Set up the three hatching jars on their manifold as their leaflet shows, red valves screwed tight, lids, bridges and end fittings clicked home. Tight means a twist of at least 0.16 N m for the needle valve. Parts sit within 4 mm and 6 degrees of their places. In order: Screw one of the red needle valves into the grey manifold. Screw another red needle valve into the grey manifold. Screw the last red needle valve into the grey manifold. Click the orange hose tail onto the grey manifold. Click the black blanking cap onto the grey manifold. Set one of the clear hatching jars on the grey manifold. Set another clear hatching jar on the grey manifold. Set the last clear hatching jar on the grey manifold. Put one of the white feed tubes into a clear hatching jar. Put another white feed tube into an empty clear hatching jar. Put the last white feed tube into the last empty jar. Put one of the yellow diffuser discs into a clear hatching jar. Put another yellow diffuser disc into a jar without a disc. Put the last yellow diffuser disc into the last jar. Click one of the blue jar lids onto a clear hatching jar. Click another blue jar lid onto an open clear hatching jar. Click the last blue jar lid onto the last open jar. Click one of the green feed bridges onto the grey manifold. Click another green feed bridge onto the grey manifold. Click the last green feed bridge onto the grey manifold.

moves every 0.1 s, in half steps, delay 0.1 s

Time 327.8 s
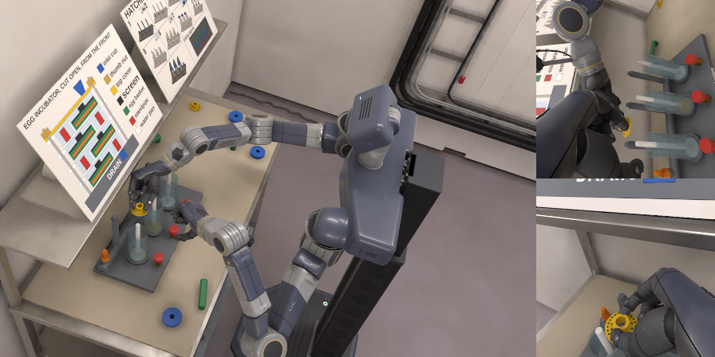C548 R464815485493574433401500510007t515530624i516561626m507544568r490540560l480538554e546809570 L492807466442581505517518403025t514481624i515425626m507456574r490460566l479461560e554825395

R505508457506488500500
R503504480
hold
R503498503
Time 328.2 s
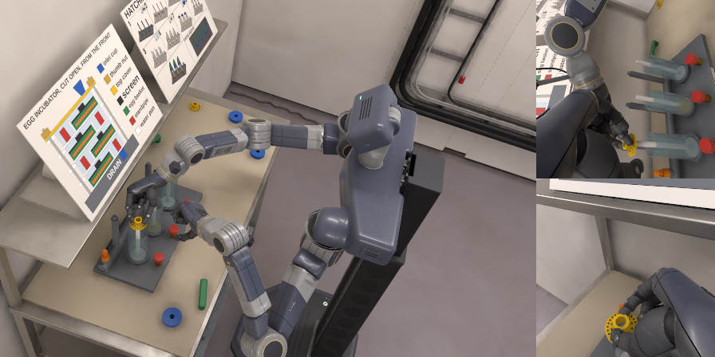C548 R464817477498577436400499503007t515530624i516561626m507544568r490540560l480538554e545806562 L492807466442581505517518403025t514481624i515425626m507456574r490460566l479461560e554825395

hold
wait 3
R503498503
hold
hold
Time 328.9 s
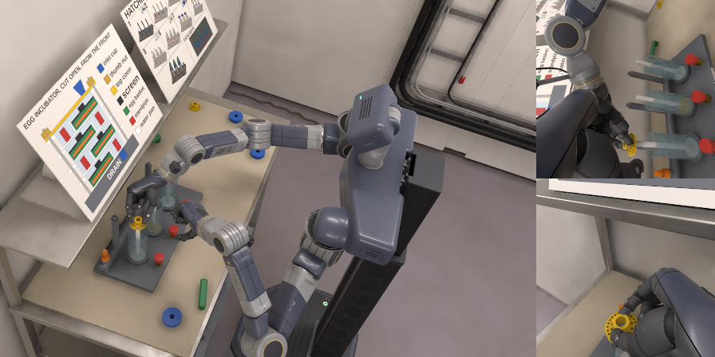C548 R464817477498577436400499503007t515530624i516561626m507544568r490540560l480538554e545806562 L492807466442581505517518403025t514481624i515425626m507456574r490460566l479461560e555825395

hold
R501504504
R500508506
R501510504499500497500
R503508503
